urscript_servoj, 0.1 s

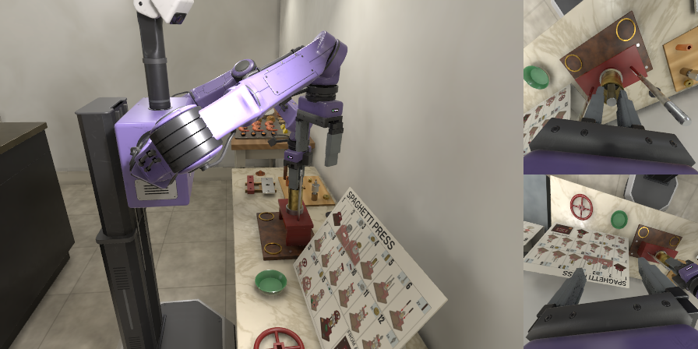R joints 148 59 61 100 -8 -137 65, 438 -312 412, 0 0 -100, -41 91 0, 94. L joints 121 5 63 88 -32 -84 52, 464 -43 203, 0 0 -100, 66 75 0, 26. Torso joints 716. Base. Camera 229 -991 673, 12 90 -41, 99 -12 1
servoj([2.5787, 1.0372, 1.0578, 1.7379, -0.1350, -2.3897, 1.1374]) # right
rq_move(0) # right
servoj([2.1093, 0.0935, 1.0928, 1.5394, -0.5656, -1.4602, 0.9087]) # left
rq_move(185) # left
set_torso([0.716])
set_base([0.000, 0.000, 0.0000])

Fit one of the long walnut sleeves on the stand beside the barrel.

servoj([2.1092, 0.0959, 1.0934, 1.5402, -0.5634, -1.4613, 0.9079]) # left
